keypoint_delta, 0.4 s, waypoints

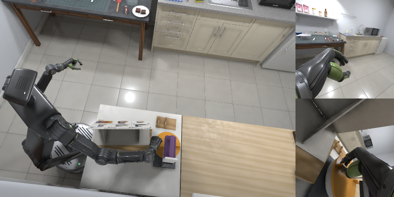R 177 1369 339, 42 90 10, 9 -16 98, 3, tips 15 36 124, 24 53 125, 6 55 125, -10 43 56, -22 42 51. L -467 1312 953, 77 63 4, -19 29 -94, 26, tips 15 -26 125, 24 -67 125, 7 -67 126, -10 -40 66, -21 -39 60. Base. Camera 2295, 7 89 46, 100 -8 0

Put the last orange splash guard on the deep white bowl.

R498500501501498504500500495t501518493i498491497m499492496r500499500l500500500 L500500500499501496501499504t500500500i500500500m500500500r500500500l501500499 B500500500
